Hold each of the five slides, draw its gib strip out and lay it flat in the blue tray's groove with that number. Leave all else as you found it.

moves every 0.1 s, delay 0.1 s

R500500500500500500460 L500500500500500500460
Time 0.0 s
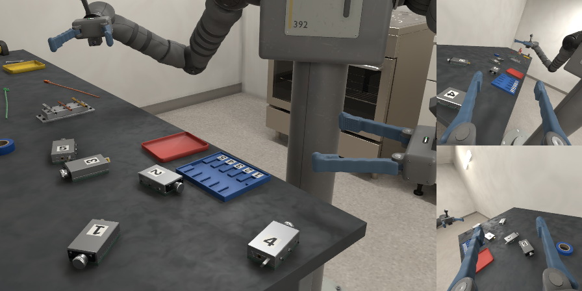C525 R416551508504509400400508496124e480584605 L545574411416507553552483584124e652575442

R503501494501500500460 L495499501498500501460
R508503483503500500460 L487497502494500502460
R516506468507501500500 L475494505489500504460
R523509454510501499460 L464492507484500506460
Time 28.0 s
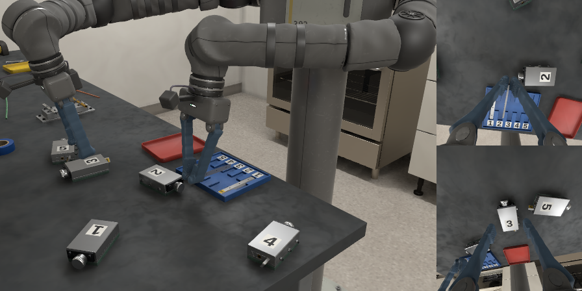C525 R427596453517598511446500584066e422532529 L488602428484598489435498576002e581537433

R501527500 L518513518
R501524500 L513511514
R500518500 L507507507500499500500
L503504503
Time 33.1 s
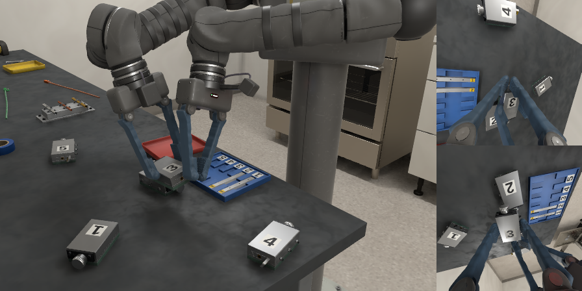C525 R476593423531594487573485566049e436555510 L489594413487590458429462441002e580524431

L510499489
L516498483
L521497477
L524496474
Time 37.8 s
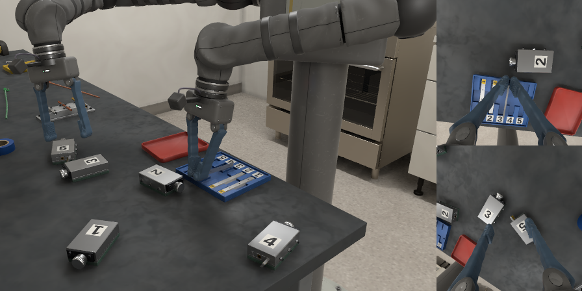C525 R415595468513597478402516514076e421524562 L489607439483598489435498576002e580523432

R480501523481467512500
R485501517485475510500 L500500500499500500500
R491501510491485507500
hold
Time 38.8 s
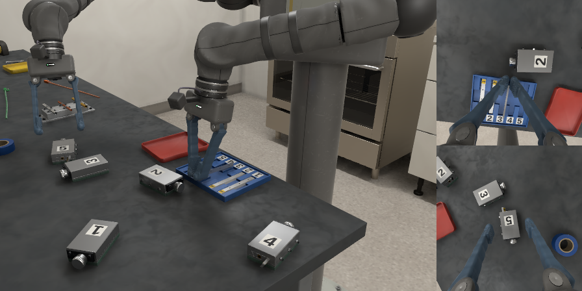C525 R408595476511591461404500472076e425514578 L489607439484598488435498576002e580523432

hold
hold
hold
R500504500 L500497500
R500510500500499499500 L500492500
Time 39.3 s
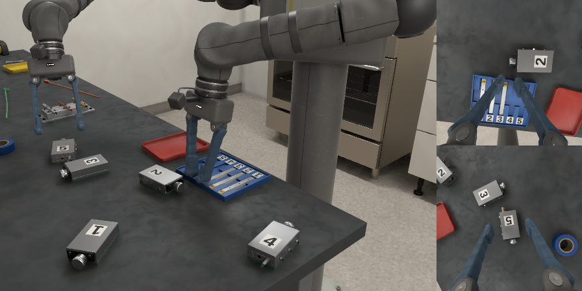C525 R408595476511591461404500472076e425514578 L489607439483598488435498576022e580523432

R501519500 L500483500
R501526500500498500500 L500475499
R501527500 L500472500
R500522500 L500475500
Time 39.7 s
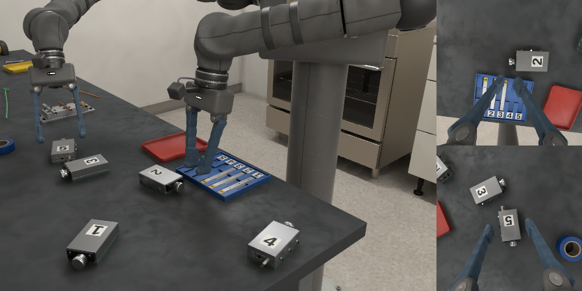C525 R408602476512591461404500471076e425515577 L489601439483598488435498576022e580520431

R500513500 L500482501
R500506500 L500490500
hold
R500501500
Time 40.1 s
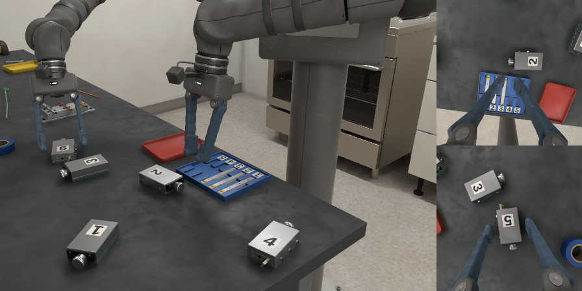C525 R408606476512591461405500470076e424517576 L489595439483598488435498576022e581515431

hold
hold
R500500500500500500460
R500500500500500500460
R500500500500500500460
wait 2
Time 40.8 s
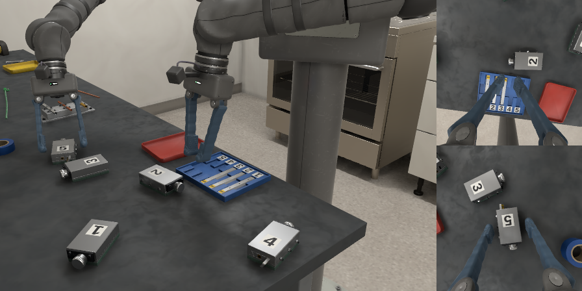C525 R408606476512591461405500470071e424517576 L489595439483598488435498576022e581515431

R500500500500500500460
R500500500500500500490
R500500500500500500490
R500495500500500500490 L496499499500497502500
R500488500 L490498498501490505500
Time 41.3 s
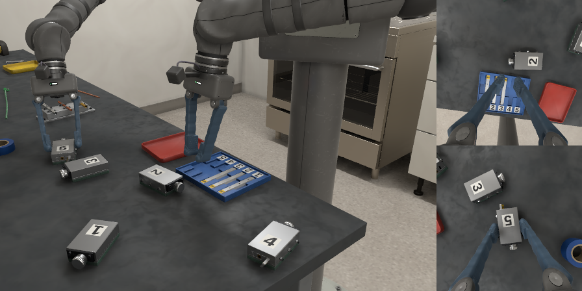C525 R408607476512591461405500470049e424517576 L489595439483598488435498576022e580515431

R505478498 L481497497501481510500
R512469493499501501500 L472496495502472515500
R525467487498502501500 L466495494504466519500
R538472481498503502500 L462496494506463522500
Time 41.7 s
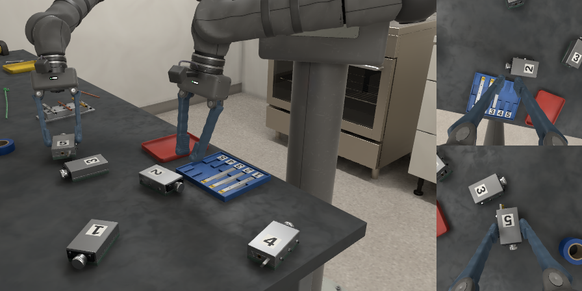C525 R410602475512592462404500470049e424516577 L484594438477596486423491563022e580518432

R550479476498503502500 L461497493507463523500
R556486473498504502500 L461499494509464524500e495535506
R558490472498504502500 L462500494510466524500
R558493472498504502500 L464502494511468523500
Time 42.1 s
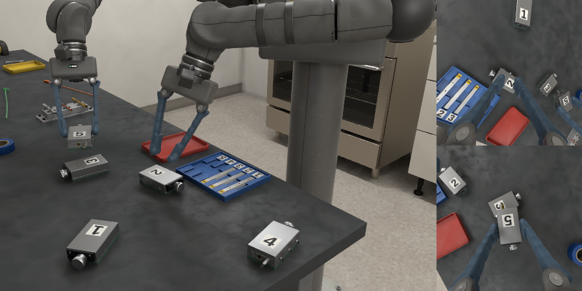C525 R424595468507591460403496474049e424516576 L471593436461590480409466524022e578526433

R557495472498504502500 L470502494509473520500
R554498473497504501500 L479501496507481514500e496518506
R545499478497503501500 L488500498504490509500e498508503
R532499485
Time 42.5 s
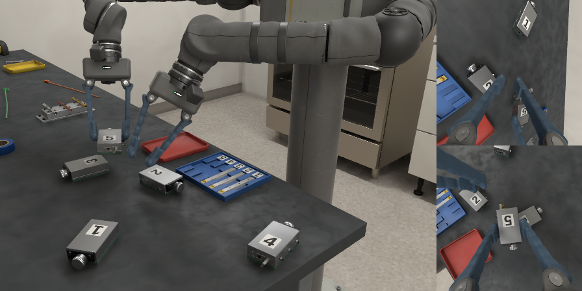C525 R443593459502591458402493480049e422522567 L460594434449582475417445490022e576537436

R518498492 L498500500500499502500
hold
hold
hold
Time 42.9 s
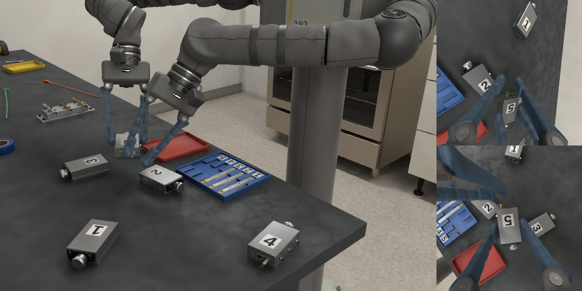C525 R452594455501590456402492481049e421527561 L459594434447580474420442486022e576537436

hold
R500498500500501500500 L498502506
L495504512
L493505517
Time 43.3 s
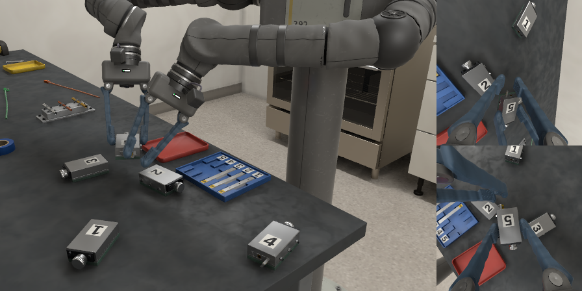C525 R452594454501590456402492481049e421527561 L459594434447580474420442486022e576537436

L493505516
L495504512
hold
hold
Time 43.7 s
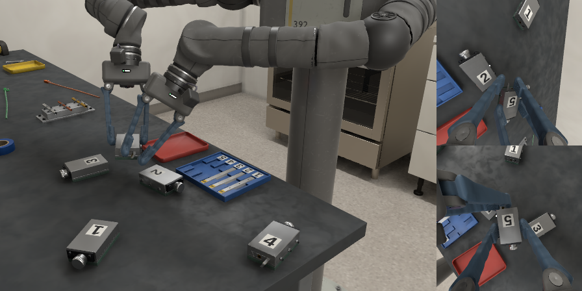C525 R452594454501590457402493482049e421527560 L456596439447580474420442487022e573538438

hold
L500500501500501500478
hold
hold
hold
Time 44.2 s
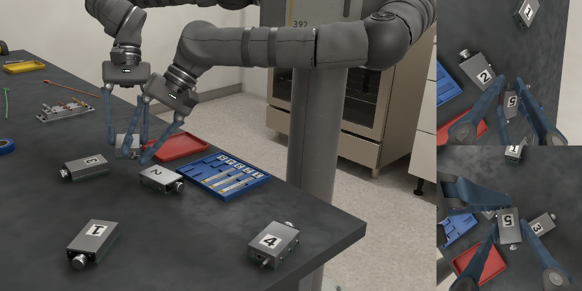C525 R452594454501590457402492482049e421527560 L456596440446580474419442487022e573538439

hold
hold
L500499500
L501499496
L502499491
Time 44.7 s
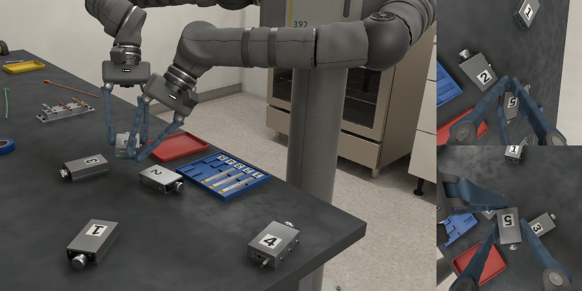C525 R452594455501590456402493482049e421527561 L456596439446580474419442487002e573538439

L503499482
L505499474
R500498501500500501500 L506498468
R500498501 L507498464
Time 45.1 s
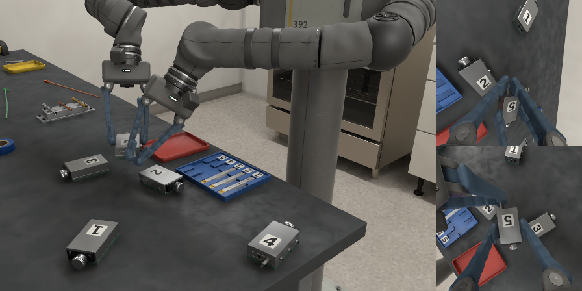C525 R452594454501590456402493482049e421527561 L457596435447580474419442487002e574538438

L507498463
L507498463
L507499466500501499500
R499498501 L508498471499503497500
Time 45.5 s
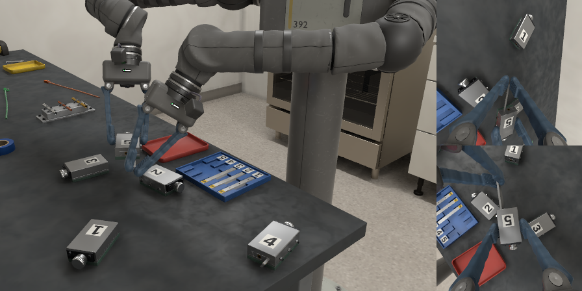C525 R452594454501590456402492482049e421527561 L459595423447580474419442487002e577538435

R492497504500499499500 L510498486495511491500
R482496509 L512498505491520485500
R466495517501497498500 L514498526488530479500
R453496524501496498500 L516500539487537475500
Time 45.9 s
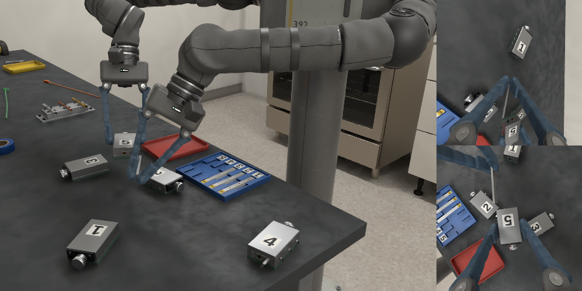C525 R449594455502590457402493481049e421526562 L462595416450583476414449498002e578535434

R443497528501496498500 L518501545488542473500
R439499531501496498500 L518504547490544472500
R438502532501496498500e508484525 L518508545492542474500
R438506531502496498500 L517513541495538477500
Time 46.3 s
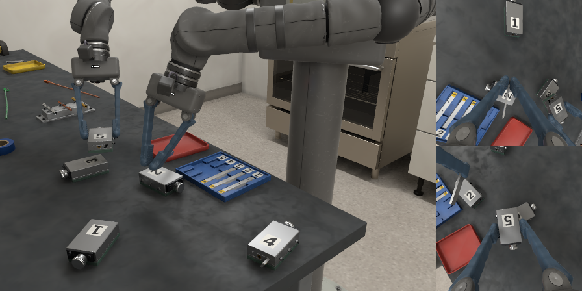C525 R432594464506591458403496476049e423518573 L468595430466592482413477545002e572525437

R443512528501496498500 L514516532497528484500
R451518524501497499500 L511516521499517490500
R467524517 L507512511500508495500
R482526510501499500500 L503506505
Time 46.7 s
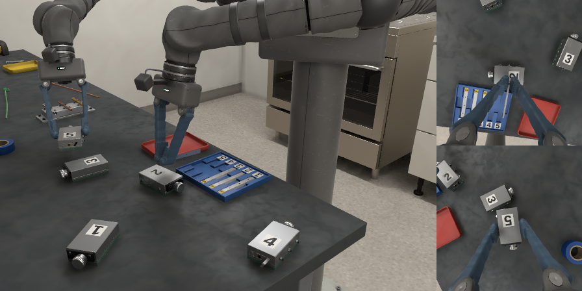C525 R413598473511591460404499471049e425515578 L473600441481597486433497574002e567521441

R493522505
R498514502
R499506501
hold
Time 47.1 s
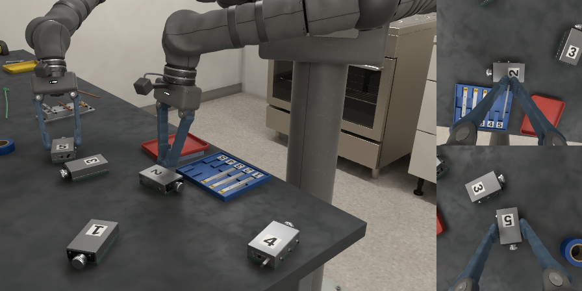C525 R408606476512591461404500470049e424517576 L473601443483598487435498576002e566521441

hold
hold
R501501500500499500527
hold
hold
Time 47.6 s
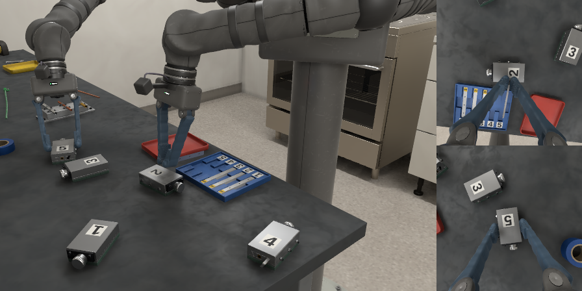C525 R408606476512591461405500470049e424517576 L473601443483598487435498576002e566521441

hold
hold
hold
R500497500 L504502504
R500491500 L510506510
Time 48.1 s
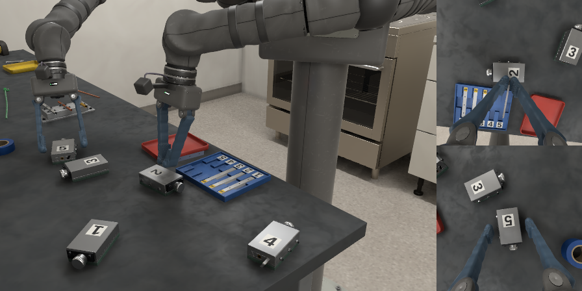C525 R408607476512591461405500470076e424517576 L473601443483598487435498576002e566521441

R500483500 L515510517500500501500
R500475500 L518513520
R499472500 L516512518500500501500
R499474500 L511509511
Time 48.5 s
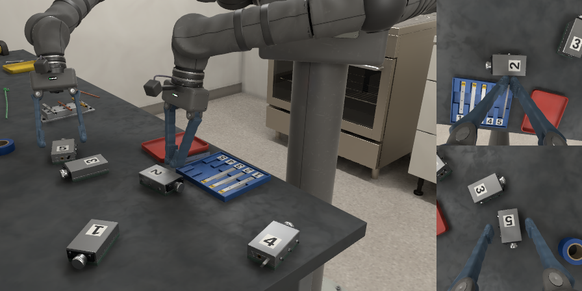C525 R408602476512591461405500470076e425516577 L478604447482597487434498575002e569522439

R500481500 L505505505
L502503501
hold
hold
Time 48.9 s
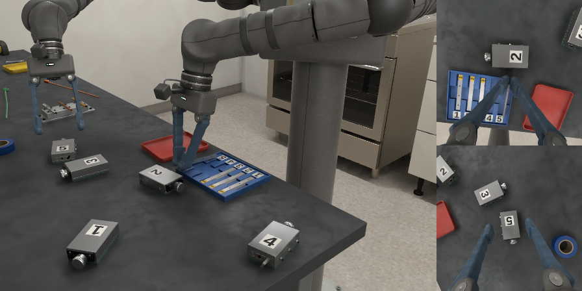C525 R408595476512591461405499470076e425514578 L480606450481597487434498576002e571523438

hold
R500500500500500500460 L500500500499500500516
R500500500500500500460
R500500500500500500460
L500500500500500500500
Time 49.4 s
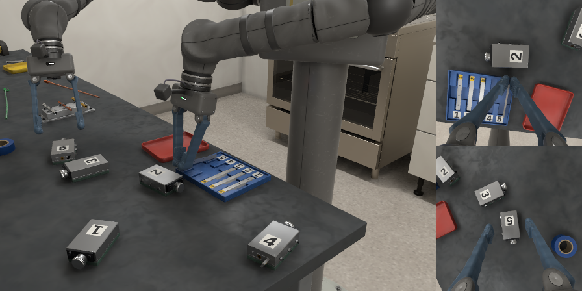C525 R408595476512591461405500470076e425514578 L480607450481597486434498576002e571523438

R500500500500500500460
R500500500500500500480
hold
hold
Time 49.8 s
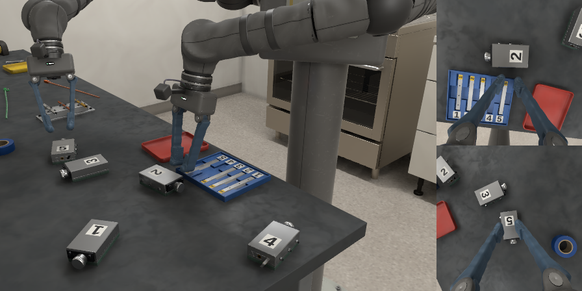C525 R408595476512591461405500470022e425514578 L480607450481597486435498576022e571523438

R501500500500501500500 L500498500
R505499496501504499500 L500490500
R512498491503507498500 L501480498
R521496484506512497500 L507471489499499501500
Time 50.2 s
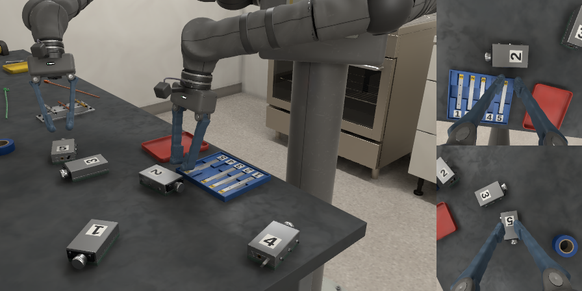C525 R409595475512591461404500472022e425514578 L480605450481597486434498576022e571522438

R528494479508516496500 L514469478498498501500
R532494475509519496500 L524474464497496502500
R533494474509520497500 L531482453496495503500
R534495474508521497500 L535488445495495504500
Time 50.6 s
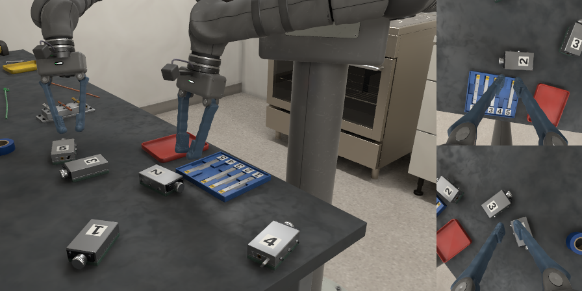C525 R418593468509594467401506490022e423518573 L485595442480596483432499574022e576516434

R534496474508521497500 L537492443495495504500
R534497474508521497500 L537494442495494503500
R534499473508521498500 L537497443495494503500
R534501474508521498500 L538499442495494504500
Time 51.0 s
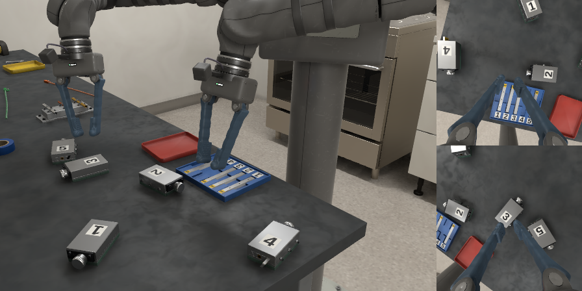C525 R430592460506597475402510515022e421525561 L498593423477594476428500569022e591513426

R534502474508521499500e500517451 L538501443495495504500
R534504474508521499500 L538504443495495504500
R533504475507520500500 L537505443495495504500
R528504479506517500500 L536507445495495504500
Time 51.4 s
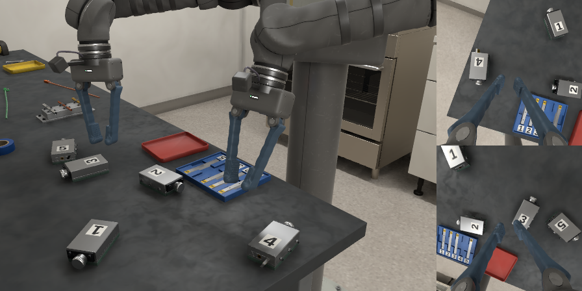C525 R441592451502598483409509540022e420531546 L510593404474592470424500565022e607513421

R521503484504513500500 L533506450495495504500
R512501490503508500500 L525506463496496503500
R506501496 L515504476
L507502489
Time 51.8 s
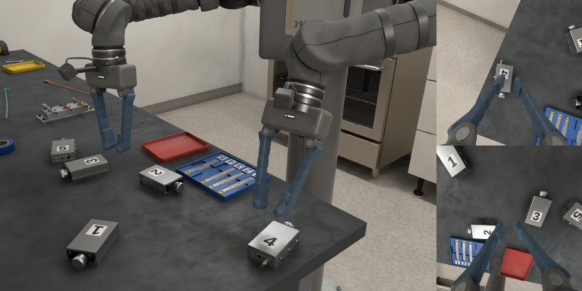C525 R448593446500599488415506553022e422535534 L521595388472589464421500561022e619516419

hold
hold
hold
R505499496501503500500 L500500500499500501540
R511498492502507500500 L500501500500500501540
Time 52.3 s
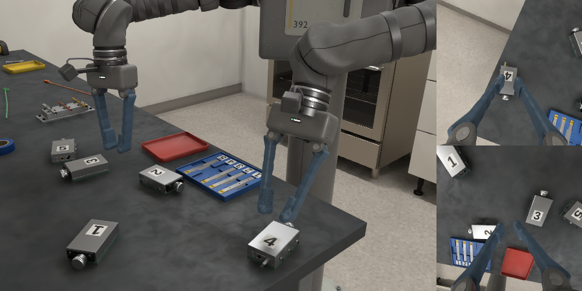C525 R448593446499599488416506553022e422535533 L522596386472589463420500560022e620517419

R519496485503512501500 L500503500500500500540
R524496481504516501500 L500505499500500500540
R528497479505518502500 L500507500500500500530
R530498478506519502500 L501511499
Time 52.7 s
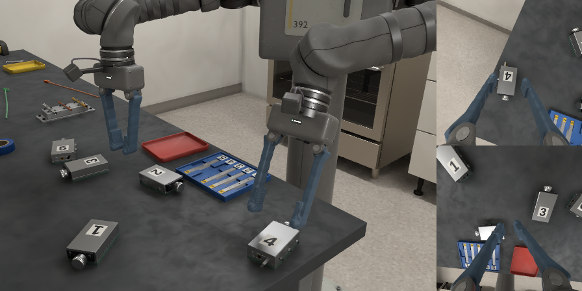C525 R453592442498600491422504563022e424536525 L522596386472588463420500560062e621518419

R530500478506519502500 L502518500
R529501478505518502500 L503524500
R525502482504515502500 L503524500
R519501486503512502500 L502520500
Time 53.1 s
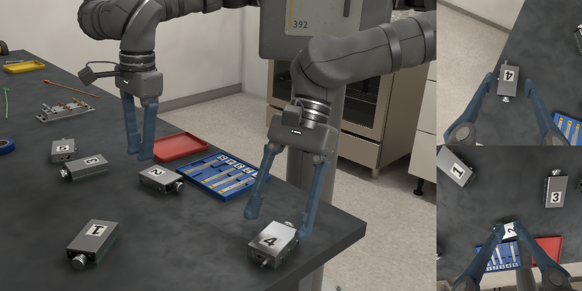C525 R463592434495600499438498578022e430537510 L522601386472588463420500560076e621521419

R511501492 L501513500
hold
hold
hold
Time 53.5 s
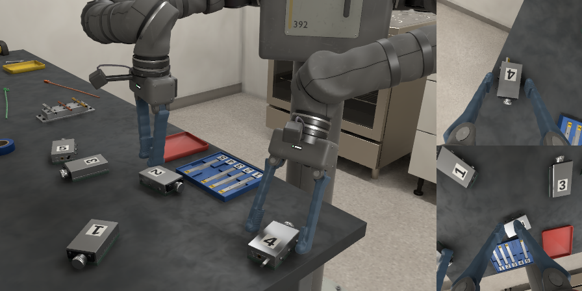C525 R468592431493600502447494584022e433537503 L523607386471588463420500560076e621524419

L500500500500499500460
L500500500500499500460
L500500500500500500460
hold
hold
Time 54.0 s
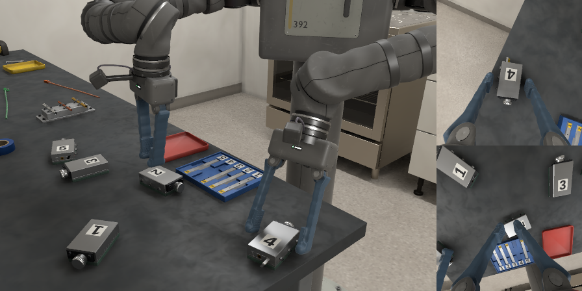C525 R468592431493600502447495584022e433537503 L523607386472588463420500560075e620524419

L500500500500500500460
L500500500500500500490
L500500500500500500490
L500498500500500500490
L500492500
L500484501
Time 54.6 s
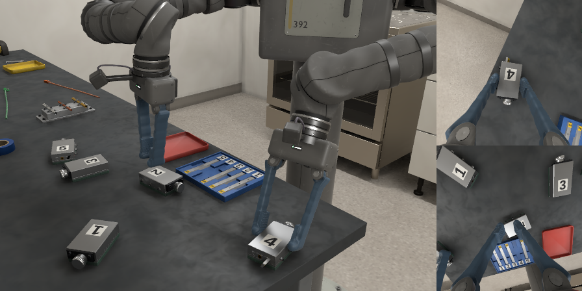C525 R468592431493600502447495584022e433537503 L523607386472588463420500560049e620524419

R503500499500501500500 L500473508498505499500
R508499497501503501500e504495492 L499467518496512497500
R522497490502509502500e512489478 L499468535492523495500
R537496484503514503500e521483463 L499475549489531493500
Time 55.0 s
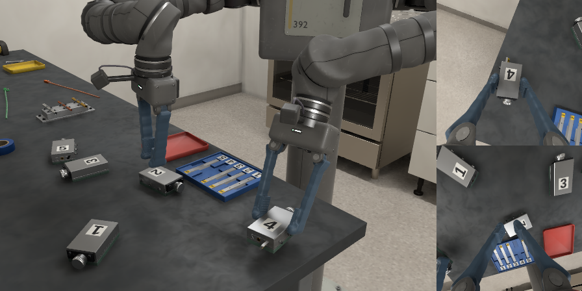C525 R469592430493600503448494585022e434537502 L523599389471588463425503566049e622520419

R551496478504520504500e533482450 L499482559487537491500
R559498475505523505500e543482444 L499488561485539490500
R560502474505523506500e550486445 L499492560485538491500
R557504476504521506500e551488451 L499495555486535492500
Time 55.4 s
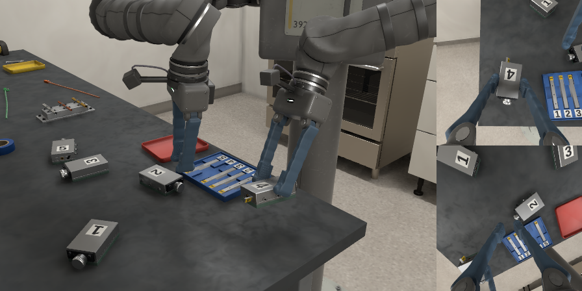C525 R486591423489599510469487594022e443531488 L522594408464586463459522589049e624511419

R543505482503516505500e540492465 L500497542489527494500
R528503489501511503500 L499498528493517496500
R513502494 L500498513497508498500
L500498506499503499500
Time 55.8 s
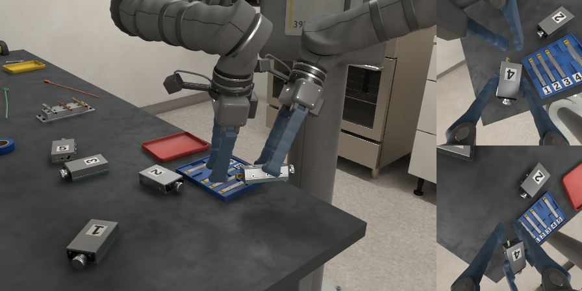C525 R500593417486598516488482598022e458528474 L522594422459584464489535593049e621505420

hold
R500500500500500500500
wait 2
R506501502500500499500
R511502504
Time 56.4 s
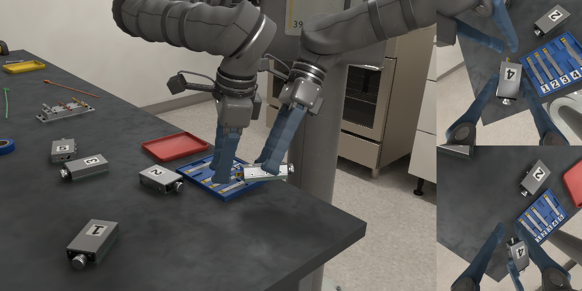C525 R500593416486598516489483598022e459528473 L522594422459584464491535593049e621505420

R516504505
R516504505500499499500
R511503503
hold
